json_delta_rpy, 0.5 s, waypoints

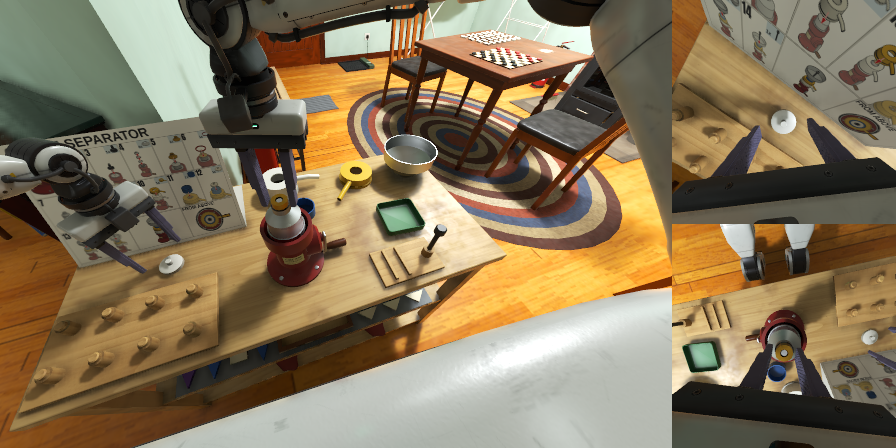R 456 4 223, 0 0 -100, 28 96 0, 42. L 529 321 56, 0 0 -100, 75 -66 0, 85. Base. Head -15 52. Camera 143 -20 520, 60 -16 -78, -26 -96 0

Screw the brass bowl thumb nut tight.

{"right": {"position": {"x": 0.0, "y": -0.1, "z": 0.1}, "rotation": {"roll": 0.2, "pitch": -0.4, "yaw": 59.1}}, "left": {"position": {"x": 0.0, "y": 0.0, "z": -0.1}}}
